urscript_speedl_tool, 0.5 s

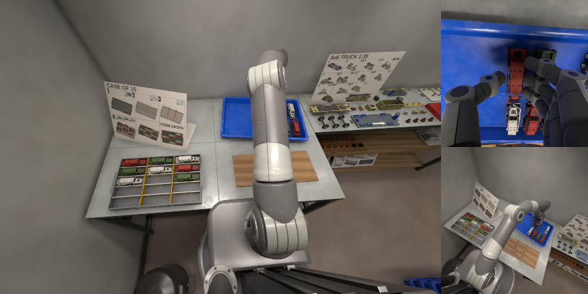R 274 716 760, 3 100 -1, 100 -3 -5, 29, tips 0 -28 175, 30 25 178, 0 25 178, -30 25 178. Base. Head -5 57. Camera 770, 0 84 54, 100 0 0

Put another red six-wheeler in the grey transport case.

speedl(in_tool([-0.002, 0.000, 0.003, 0.00, 0.00, 0.00]), a=5)
rq_move(217)
set_thumb([0.000, 0.006, 0.002])
set_index([0.000, -0.009, 0.000])
set_middle([0.000, -0.008, 0.000])
set_ring([0.000, -0.010, 0.000])
set_base([0.000, 0.000, 0.000])
set_head([0.00, 0.00])
